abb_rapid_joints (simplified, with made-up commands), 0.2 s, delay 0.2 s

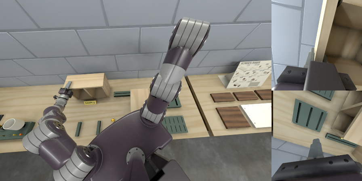R joints 61 16 11 118 0 35 -62, 223 -479 1098, 0 0 -100, 0 100 0, 0. L joints 16 71 47 20 -61 -66 -54, 701 182 1008, 79 -61 -1, -1 0 -100, 19. Torso joints 821. Base. Head -34 60. Camera -3 -38 1680, 41 -28 -87, -57 -82 0
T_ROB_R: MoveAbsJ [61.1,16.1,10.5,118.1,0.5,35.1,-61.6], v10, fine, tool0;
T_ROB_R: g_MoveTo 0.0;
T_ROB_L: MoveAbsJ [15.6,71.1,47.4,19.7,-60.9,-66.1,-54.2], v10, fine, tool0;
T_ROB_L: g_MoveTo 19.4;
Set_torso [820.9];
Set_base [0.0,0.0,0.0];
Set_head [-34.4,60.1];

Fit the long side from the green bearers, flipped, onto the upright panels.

T_ROB_R: MoveAbsJ [61.0,16.1,10.5,118.1,0.4,35.1,-61.5], v10, fine, tool0;
T_ROB_L: MoveAbsJ [15.9,72.0,46.3,19.2,-61.2,-66.0,-54.0], v30, fine, tool0;
T_ROB_L: g_MoveTo 0.3;
Set_base [0.1,0.0,0.0];
